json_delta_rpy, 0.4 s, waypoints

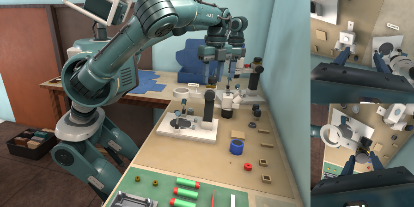R 455 -80 226, 0 0 -100, 91 42 0, 45. L 574 130 191, 0 0 -100, 16 99 0, 71. Base. Camera 325 -852 472, -9 91 -41, 100 10 -1

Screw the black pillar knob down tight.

{"right": {"position": {"x": -0.5, "y": -0.1, "z": 0.0}, "rotation": {"roll": -0.1, "pitch": 0.5, "yaw": 55.4}}, "left": {"position": {"x": -0.2, "y": -0.1, "z": 0.6}, "rotation": {"roll": 0.1, "pitch": -0.1, "yaw": -0.3}}, "base": {"forward": -0.1, "left": 0.0, "turn_left": 0.0}}
